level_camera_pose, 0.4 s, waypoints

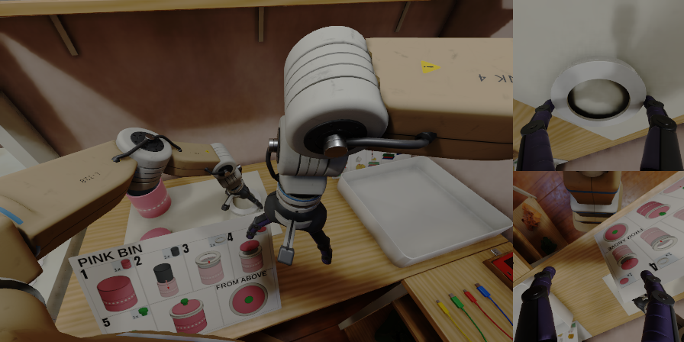R 58 374 178, 0 100 0, -95 0 32, 126, tips 0 -74 146, 0 74 147. L -49 654 497, 15 94 31, -89 0 45, 126, tips 0 75 146, 0 -74 146. Base. Camera 677, 0 70 71, 100 0 0
R514593294500600500405500532126t500500500i500500500 L488663374515594531411500545126t500500500i500500500 B500500500

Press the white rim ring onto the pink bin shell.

L488663374515594531411500545111t500452505i500572496
